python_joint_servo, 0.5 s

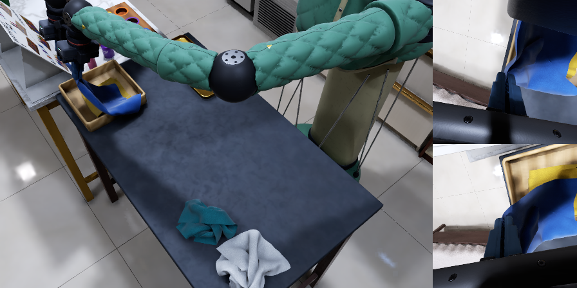R joints 95 54 -102 90 -92 65 120, 913 -389 222, 28 10 -95, -95 -10 -29, 2. L joints 90 -2 -95 67 75 -77 -12, 899 -282 222, 30 -3 -95, -95 -12 -30, 3. Torso joints 726. Base. Camera 992 712 1104, -30 -50 -81, -86 51 0
right.servo_j([1.666, 0.946, -1.789, 1.572, -1.613, 1.130, 2.096])
right.gripper.move(0.002)
left.servo_j([1.566, -0.043, -1.656, 1.162, 1.307, -1.346, -0.207])
left.gripper.move(0.003)
torso.move(0.726)
base.move(0.000, 0.000, 0.000)

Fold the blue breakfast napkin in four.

right.servo_j([1.766, 0.977, -1.778, 1.630, -1.524, 1.286, 2.104])
right.gripper.move(0.004)
left.servo_j([1.637, -0.019, -1.600, 1.230, 1.424, -1.446, -0.192])
left.gripper.move(0.004)
torso.move(0.724)
